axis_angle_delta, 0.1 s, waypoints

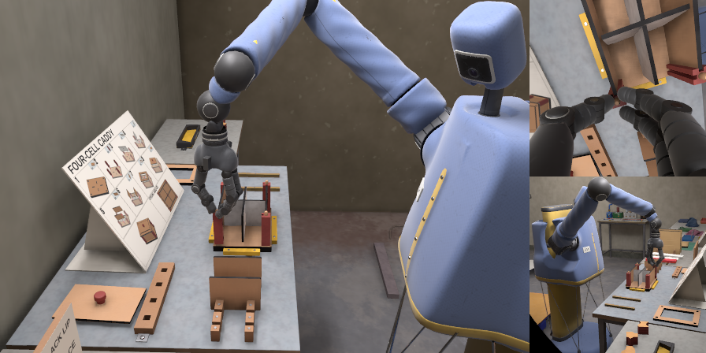R 655 15 124, 0 0 -100, -97 23 0, 5, tips 0 -16 177, 15 9 175, -15 13 178. Base. Camera 392 976 671, 13 -90 -42, -99 -15 1

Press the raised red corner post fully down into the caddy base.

position: 0.0 -0.2 -1.3; rotation: 0.24 0.24 0.94 0.9; gripper: 0.9; thumb: 0.0 0.1 -0.1; index: 0.0 1.2 0.7; middle: 0.0 0.0 0.0
base: 0.0 0.1 0.0
